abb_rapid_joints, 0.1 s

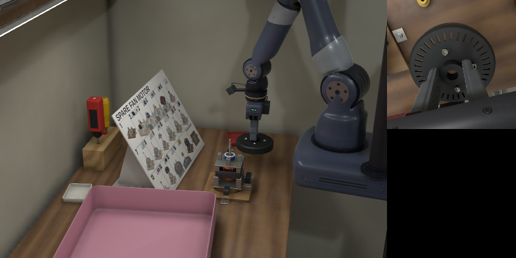R joints 14 32 123 0 24 -22, 333 -66 108, 0 0 -100, 15 -99 0, 31. Torso joints 572. Base. Camera -75 1651 912, 31 -86 -41, -94 -34 0
MoveAbsJ [13.7,32.5,123.5,0.0,23.8,-22.1], vmax, fine, tool0;
g_MoveTo 31.0;
Set_torso [572.3];
Set_base [0.0,0.0,0.0];

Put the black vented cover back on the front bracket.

MoveAbsJ [13.6,21.9,122.4,0.0,35.7,-21.9], vmax, fine, tool0;
g_MoveTo 1.8;
